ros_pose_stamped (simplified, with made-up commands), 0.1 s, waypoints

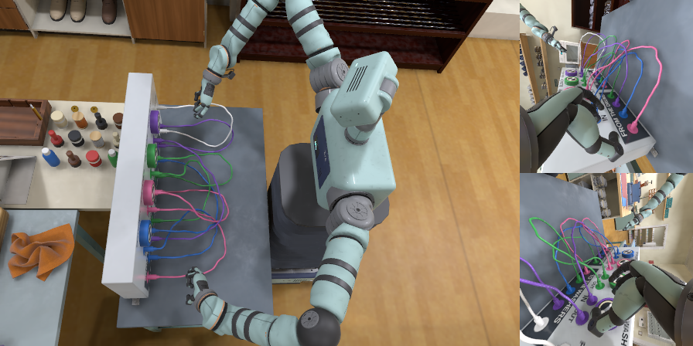R 464 -238 272, 58 0 -82, 0 100 0, 35, tips 13 7 94, 12 72 94, 6 36 62. L 472 346 193, 57 0 -82, 0 100 0, 29, tips 12 -11 90, 13 -68 91, 6 -37 63. Base. Camera 412 526 1382, -13 -42 -90, -99 4 12
right_pose: {position: {x: 0.4639, y: -0.2384, z: 0.2723}, orientation: {x: 0.002, y: 0.953, z: 0.001, w: 0.303}}
right_gripper: {position: 0.0347}
right_thumb: {thumb_x: 0.0130, thumb_y: 0.0070, thumb_z: 0.0936}
right_index: {index_x: 0.0124, index_y: 0.0724, index_z: 0.0941}
right_middle: {middle_x: 0.0056, middle_y: 0.0363, middle_z: 0.0624}
left_pose: {position: {x: 0.4724, y: 0.3464, z: 0.1934}, orientation: {x: -0.002, y: 0.954, z: -0.002, w: 0.301}}
left_gripper: {position: 0.0288}
left_thumb: {thumb_x: 0.0125, thumb_y: -0.0109, thumb_z: 0.0904}
left_index: {index_x: 0.0129, index_y: -0.0680, index_z: 0.0911}
left_middle: {middle_x: 0.0056, middle_y: -0.0367, middle_z: 0.0626}
base: {forward: 0.0000, left: 0.0000, turn_left: 0.000}

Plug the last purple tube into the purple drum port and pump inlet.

right_pose: {position: {x: 0.4460, y: -0.2677, z: 0.2912}, orientation: {x: 0.009, y: 0.953, z: -0.004, w: 0.302}}
right_gripper: {position: 0.0352}
right_thumb: {thumb_x: 0.0129, thumb_y: 0.0069, thumb_z: 0.0935}
right_index: {index_x: 0.0124, index_y: 0.0727, index_z: 0.0943}
right_middle: {middle_x: 0.0056, middle_y: 0.0364, middle_z: 0.0618}
left_pose: {position: {x: 0.4485, y: 0.3755, z: 0.2391}, orientation: {x: -0.008, y: 0.954, z: 0.001, w: 0.300}}
left_gripper: {position: 0.0296}
left_thumb: {thumb_x: 0.0121, thumb_y: -0.0110, thumb_z: 0.0905}
left_index: {index_x: 0.0127, index_y: -0.0682, index_z: 0.0908}
left_middle: {middle_x: 0.0056, middle_y: -0.0367, middle_z: 0.0627}
base: {forward: 0.0000, left: 0.0007, turn_left: 0.000}
